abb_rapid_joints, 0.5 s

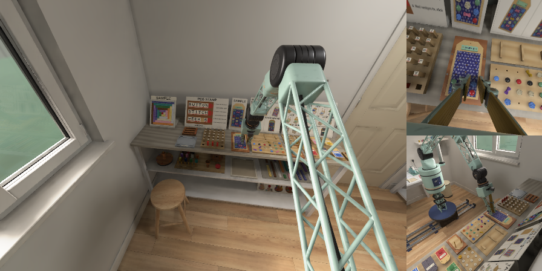R joints -2 58 83 -2 16 3, 1069 26 58, 39 0 -92, 0 -100 0, 25. Torso joints 176. Base. Camera 67 222 821, 80 11 -59, 14 -99 0
MoveAbsJ [-1.6,58.3,82.6,-2.0,16.1,3.3], vmax, fine, tool0;
g_MoveTo 24.9;
Set_torso [176.1];
Set_base [0.0,0.0,0.0];

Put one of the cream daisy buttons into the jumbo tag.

MoveAbsJ [1.3,57.7,83.0,-2.6,16.3,4.2], vmax, fine, tool0;
Set_base [0.0,-0.1,0.0];
